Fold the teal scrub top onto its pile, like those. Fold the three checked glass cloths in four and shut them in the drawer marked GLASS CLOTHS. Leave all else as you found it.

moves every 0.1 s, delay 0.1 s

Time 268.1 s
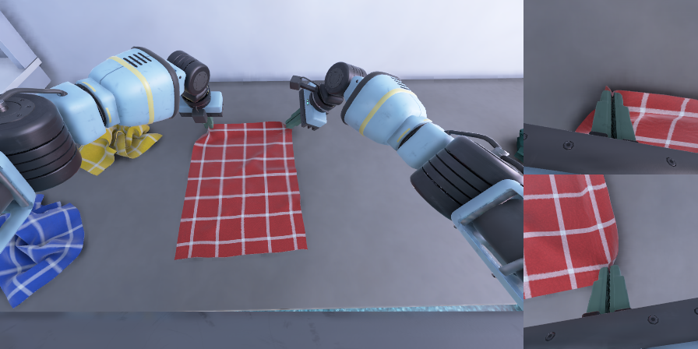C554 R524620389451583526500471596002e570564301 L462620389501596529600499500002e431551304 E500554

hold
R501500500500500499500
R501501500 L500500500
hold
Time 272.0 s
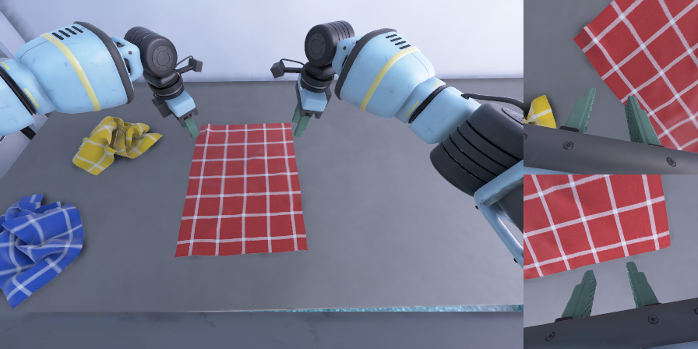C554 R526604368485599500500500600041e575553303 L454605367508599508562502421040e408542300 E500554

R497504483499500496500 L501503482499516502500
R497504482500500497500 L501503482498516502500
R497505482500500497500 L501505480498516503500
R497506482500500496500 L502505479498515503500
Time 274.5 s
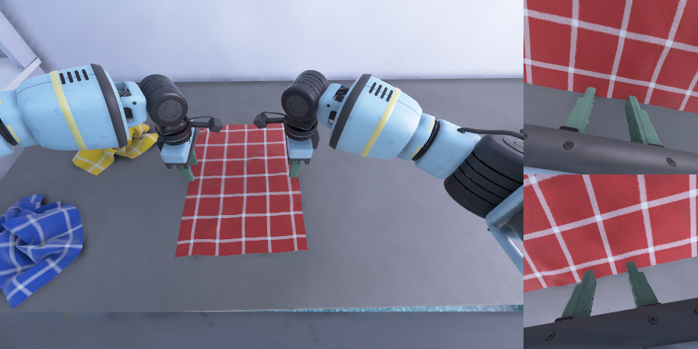C554 R523619346500600500500500600041e584563299 L457619343500600500500500400040e400545295 E500554

R502514501 L500514500
R501509501 L500509499
hold
R500500500
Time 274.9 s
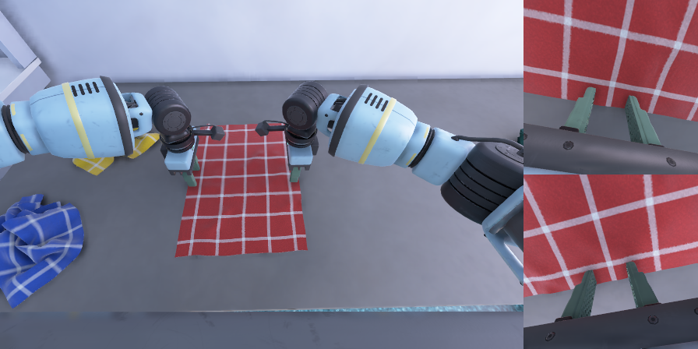C554 R524623346500600500499500600041e584565298 L457623343500600500500500400040e400547295 E500554

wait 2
R500502500 L500501501
R500503500 L500503500
R500503500 L500504500
R500503500 L500503500
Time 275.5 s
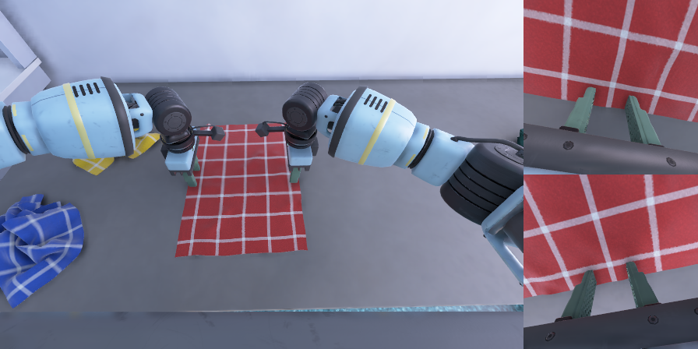C554 R524624346500600500499500600041e584565298 L457624343500600500500500400040e400548295 E500554

R500503500 L500503500
R500503500500500500497 L500504500
R500504500500500500496
L500504500500500501497
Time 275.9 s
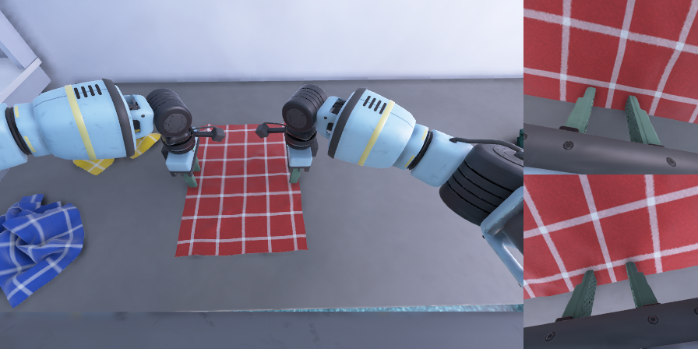C554 R524625347500600500499500600037e583566298 L457624343500600500500500400040e401548296 E500554

R500504500500500500503 L500504500500500501490
L500504500500500500500
L499504500500500500509
hold
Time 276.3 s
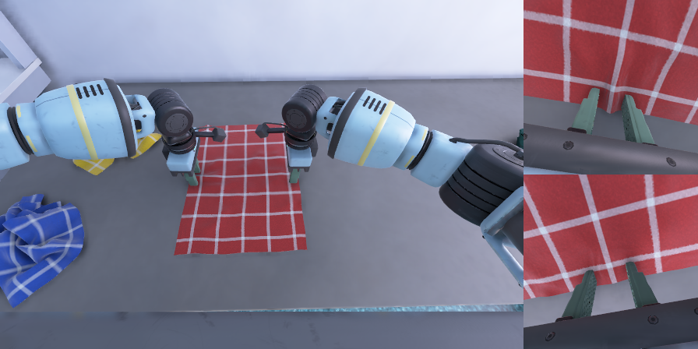C554 R524625347500600500499500600040e583566298 L457624343500600500500500400031e401548296 E500554

hold
hold
hold
R501504500499500500494 L499504500500500500494
hold
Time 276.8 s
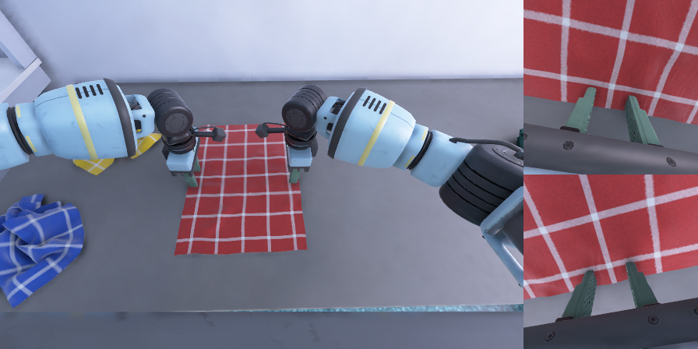C554 R524625347500600500499500600035e583566298 L457624343500600500500500400039e401548296 E500554

hold
R500503500
R500504500500500499494 L500503500500500500494
hold
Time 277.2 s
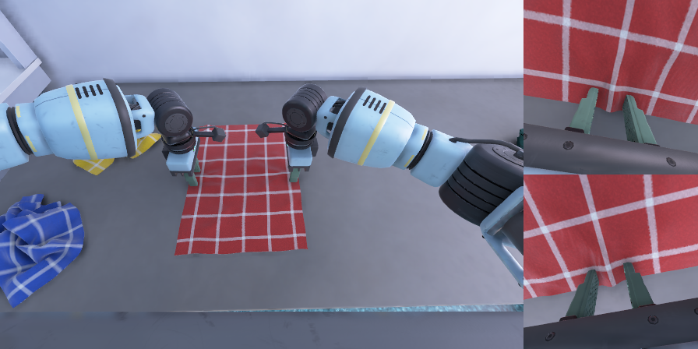C554 R524625347500600500499500600028e583566298 L457624343500600500500500400028e401548296 E500554

L499504500
R500503500
R500503500500500500494 L499504500500500500494
hold
hold
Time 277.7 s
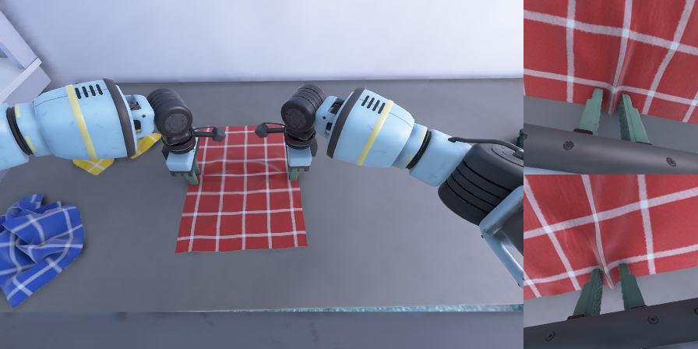C554 R524625347501600500499500600022e583566299 L457624343500600500500500400022e401548296 E500554

R500504500
R500504500499500500494 L499503500500500500494
L500504500
L500504500
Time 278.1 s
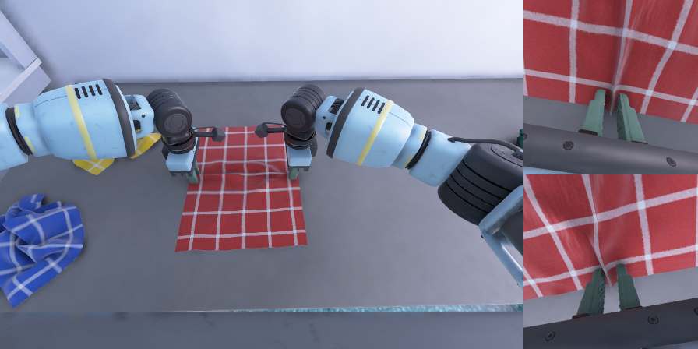C554 R524625347500600500499500600017e583566299 L457624343500600500500500400016e401548296 E500554

hold
R501503500500500500494 L499504500500500500494
hold
R501504500
hold
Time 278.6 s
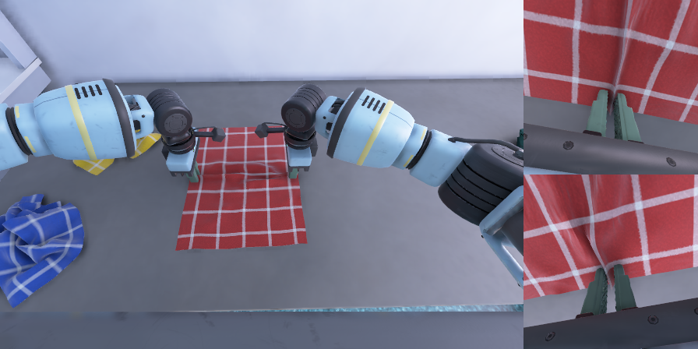C554 R524625347500600500499500600011e583566299 L457624343500600501500501400011e401548296 E500554

R501504500500501500497 L499504500499499501497
R501504500500501500497
L500504500500500500500
hold
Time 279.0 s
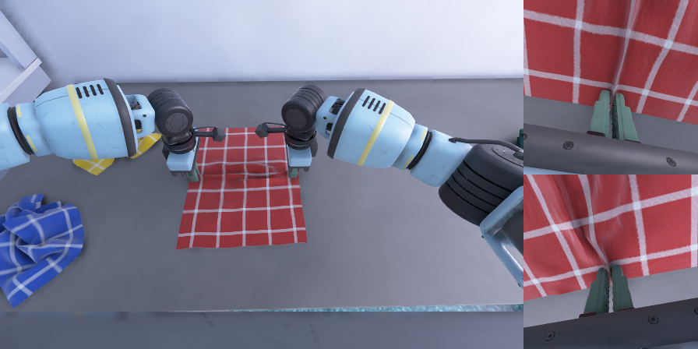C554 R524625347500600500500500600006e583566298 L457624343500600500501500400006e401548296 E500554

R501504500499500500495 L499503500500500500495
hold
R500504500 L499504500
hold
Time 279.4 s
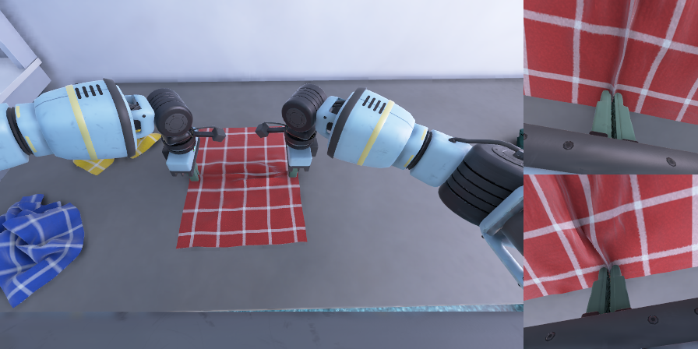C554 R524625347500600500500500600002e583566298 L457624343500600500500500400002e401548296 E500554

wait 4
R501503500
hold
hold
R500492500500499500500 L499494500500499500500
R500482500500497500500 L499483500499498500500
R500474500500497500500 L500475500499497500500
R501474499500498500500 L500475500500497500500
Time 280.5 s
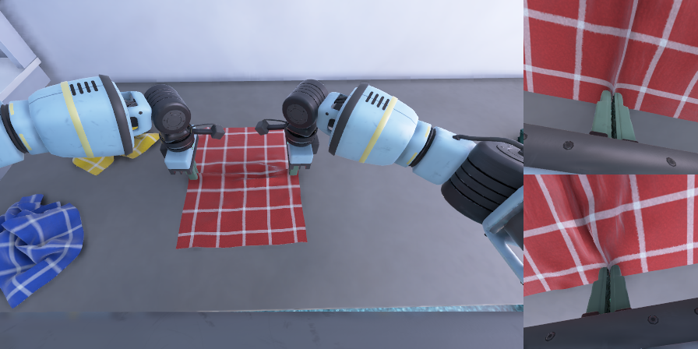C554 R524620346500600500497500600002e584563299 L457619343500600500502500400002e400545295 E500554

R501474500 L500475500
R501475500500499500500 L500475500
R501475500 L500475500499500500500
R501475500 L500475500e499485500
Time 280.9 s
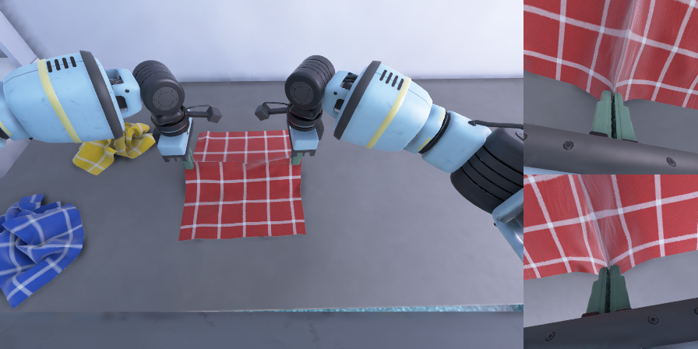C554 R524608346500600500495500600002e586558300 L457608343500600500504500400002e398540295 E500554

R500475499500501500500 L501475500
R501474498 L501475500
R501475498 L501474500
R501475498e501485503 L500475500
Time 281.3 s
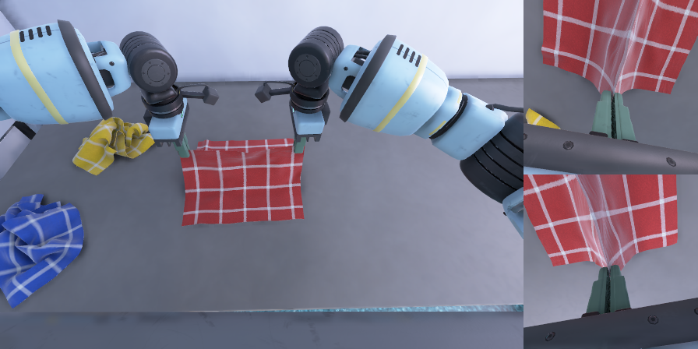C554 R525597346500600501496499600002e586553301 L457597343500600500504500400002e398534295 E500554

R501475498 L501475500500501500500
R502475498499501499500 L502475499
R504476497e503482501 L503475499500501500500
R504476497500501500500e507477500 L504476499
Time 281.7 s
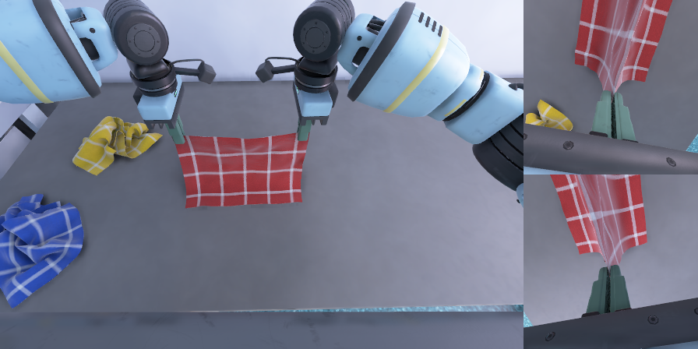C554 R525585345500600500497500600002e587546302 L458586342500600500503500400002e398529294 E500554

R506476496e509476499 L506476499500501500500
R507476495500501500500e508475499 L507477498
R507476495500502500500e508474498 L507476498500501500500
R507478495e508477497 L507478497499501500500
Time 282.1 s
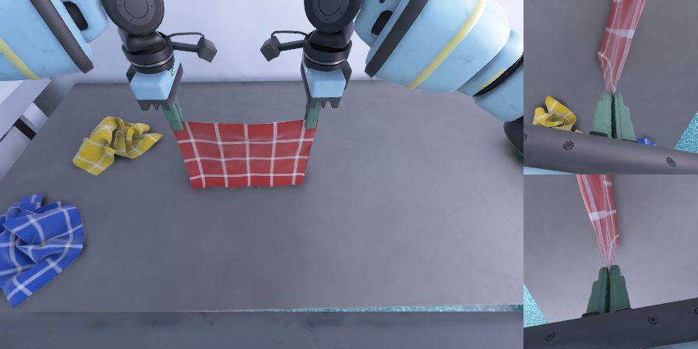C554 R528575343500600501498499600002e591535301 L461575342500600500502500400002e400525295 E500554

R505486497e505484497 L504486498e505490499
Re502496499 L502496499
hold
hold
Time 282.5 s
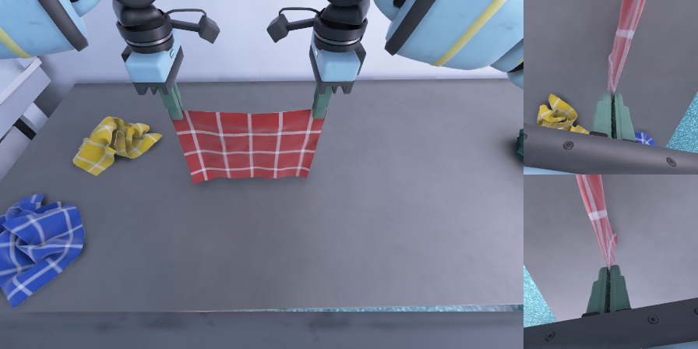C554 R530570342500600500499500600002e592531301 L462570341500600499501499400002e401522295 E500554

hold
hold
hold
hold
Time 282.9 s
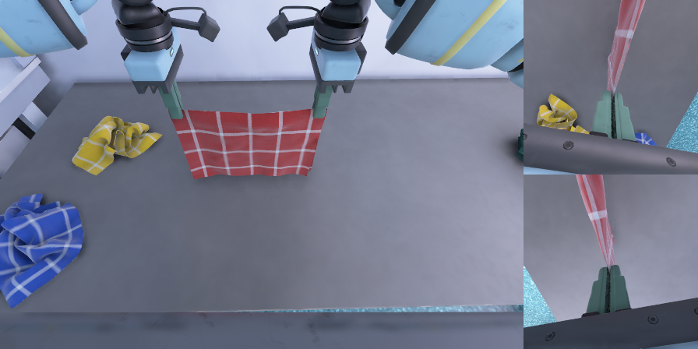C554 R530569342500600500499500600002e592531301 L462570341500600499501499400002e401522295 E500554

hold
hold
hold
hold
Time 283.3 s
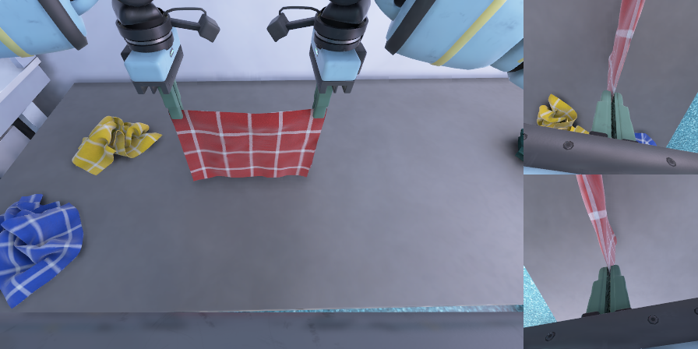C554 R530569342500600500499500600002e592531301 L462570341500600499501499400002e401522295 E500554

hold
hold
hold
hold
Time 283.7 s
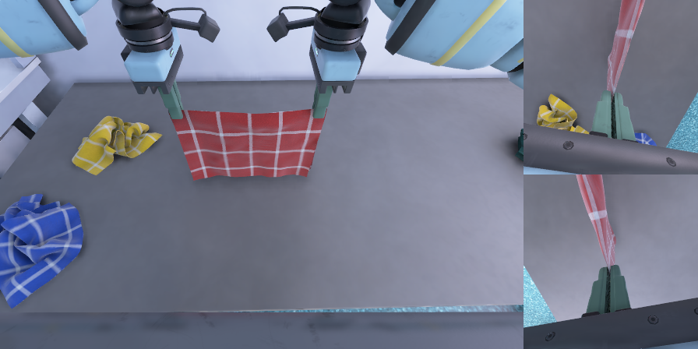C554 R530570342500600500499500600002e592531301 L462570341500600499501499400002e401522295 E500554

hold
hold
B500497497
B502492493
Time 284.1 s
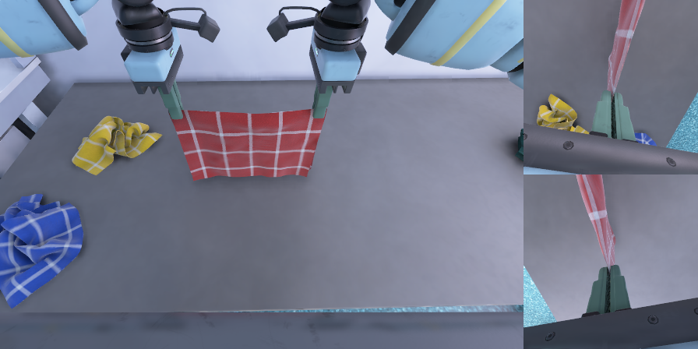C554 R530570342500600500499500600002e592531301 L462570341500600499501499400002e401522295 E500554

B503488489
L502500501 B504484485
R501500500 B505480481
B506477478
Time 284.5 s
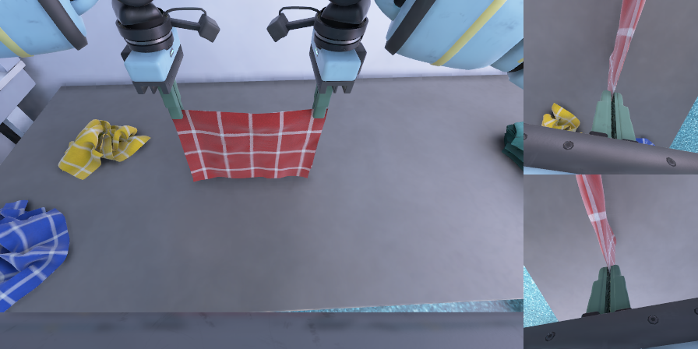C554 R530569342500600500499500600002e594531300 L462570341500600499501499400002e404522296 E500554

B507474475
B507471472
B508468470
B508466468
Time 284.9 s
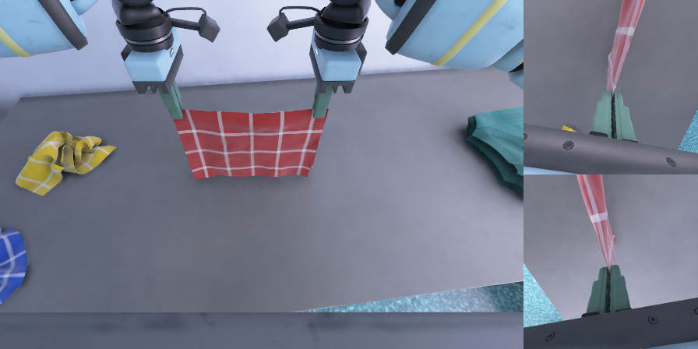C554 R530569341500600500499500600002e595531300 L462570341500600499501499400002e405522297 E500554

L501500500501501500500 B508464466
L500500500 B509463465
L500500500500500500500 B509463464
L500500500 B509463464
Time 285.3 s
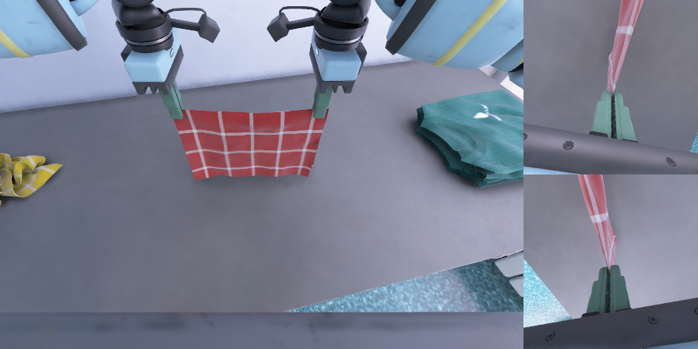C554 R530569341500600500499500600002e596531300 L462570341500600500500500400002e404522297 E500554

B509462464
B508463465
B508465466
B508466468
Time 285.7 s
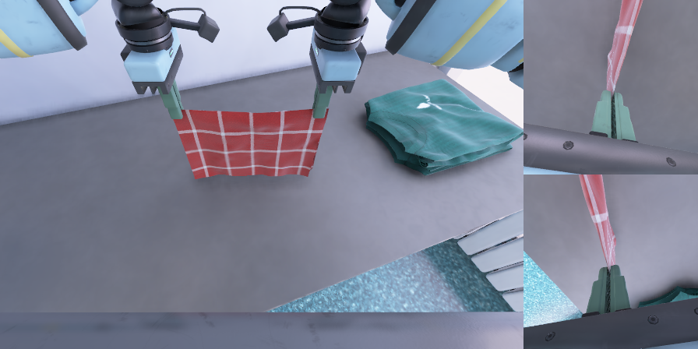C554 R530570341500600500499500600002e595531300 L462570341500600499500499400002e404522297 E500554

B508468470
B507471472
B506474475
B506478479
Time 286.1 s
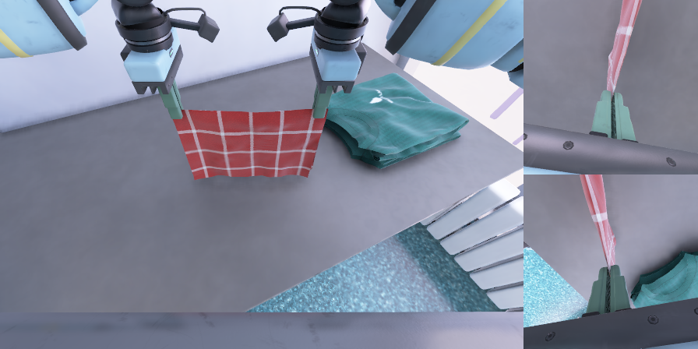C554 R529570341500600500499500600002e594531300 L462570341500600499500499400002e403522296 E500554

B505481482
B504485485
B503489489
B502493493
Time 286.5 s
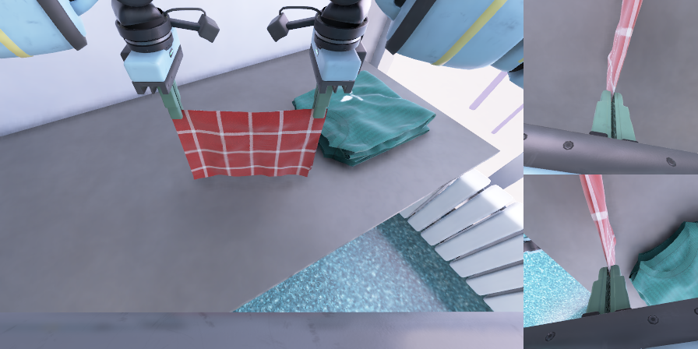C554 R530570341500600500499500600002e592531300 L462570341500600499500499400002e401522295 E500554

hold
hold
hold
hold
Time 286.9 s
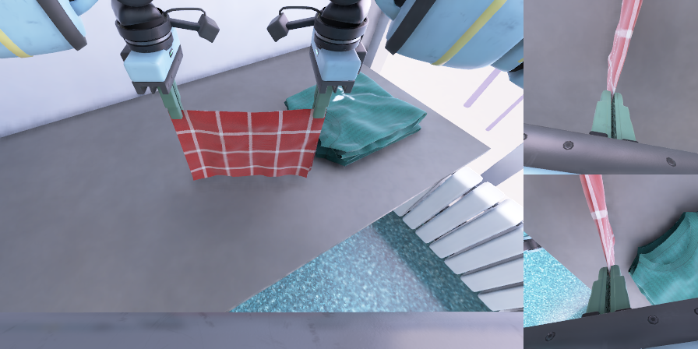C554 R530569341500600500499500600002e592531301 L462570341500600500500500400002e401522295 E500554

hold
R499500500500501500500 L500500502500501500500
R494502498500505500500 L496502511500505500500
R490504497500510500500 L493504520500510500500
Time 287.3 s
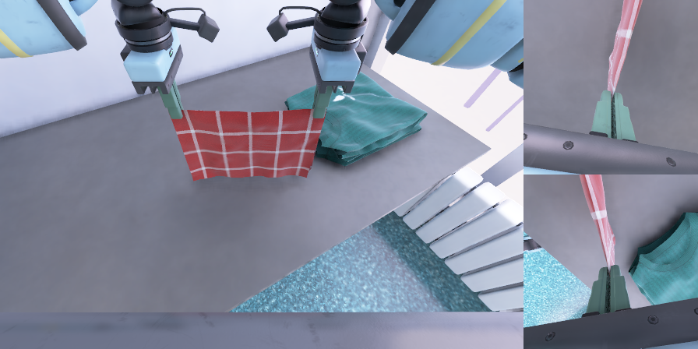C554 R529569341500600500501500600002e591531301 L462570342500600500499500400002e402523295 E500554

R488505497500512500500 L491504525500512500500
R487505497500513500500 L491504526501513501500
R487504497500513501500 L492504525501513501500
R488504497500512501500 L493504523501511500500
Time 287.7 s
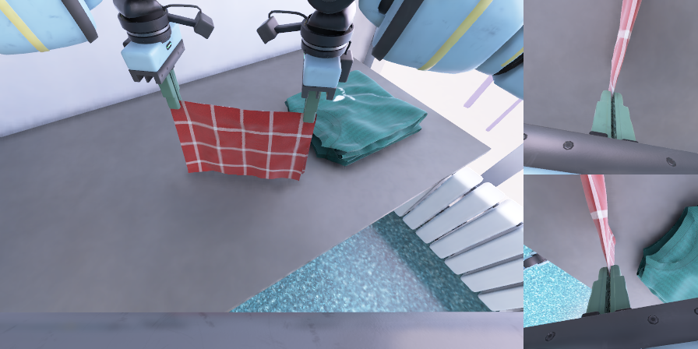C554 R524572340500600500519499598002e588532302 L458572353500600500481500402002e406525298 E500554

R493502498500507500500 L495502515501507500500
hold
hold
hold
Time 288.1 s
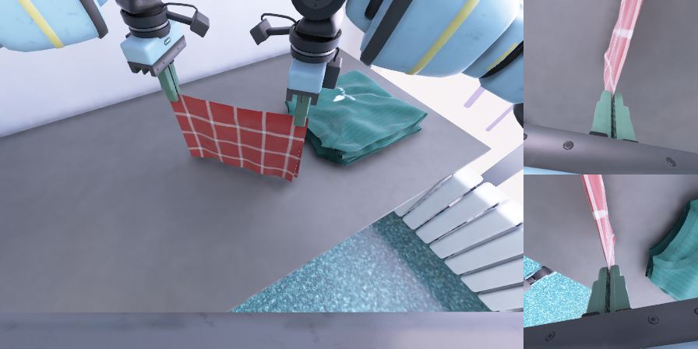C554 R521572339500600500528500596002e587532302 L456572358500600501472500404002e408525299 E500554

R498507494501500500500 L499507494
R496515489502500500500 L497514489502500499500e484505494
R496517487503500499500e505506499 L496517487503500498500e481505492
R496515486 L496516486502500498500
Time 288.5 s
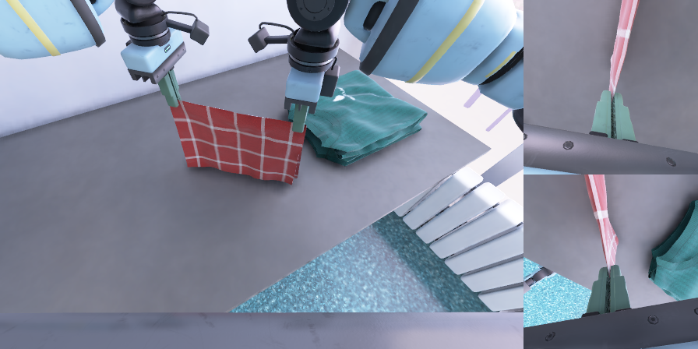C554 R520576336501600503527497596002e588534302 L455576355500600503472503404002e402526296 E500554

R496515486503500500500 L497515486503500499500
R496518486504500499500 L496517486504500499500
R496514487504500499500 L496514486504500498500
R496514486504500499500 L495515486503500499500
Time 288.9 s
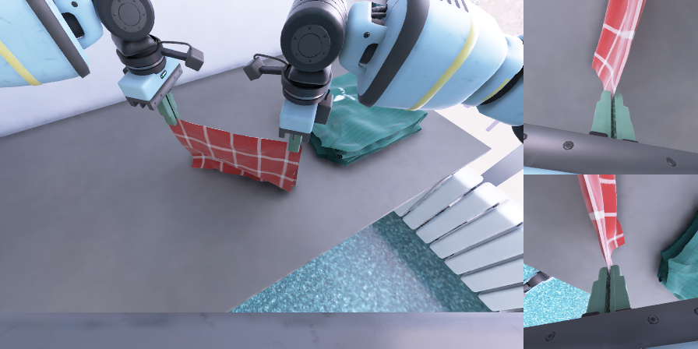C554 R518583330502600508527492596002e589538302 L454583349502600508473508404002e394530292 E500554

R496515485504500499500 L496514486504500499500
R496514485504500499500 L497514485504500498500
R496514485504500499500 L496514485504500498500
R496514485504500499500 L495514485504500499500
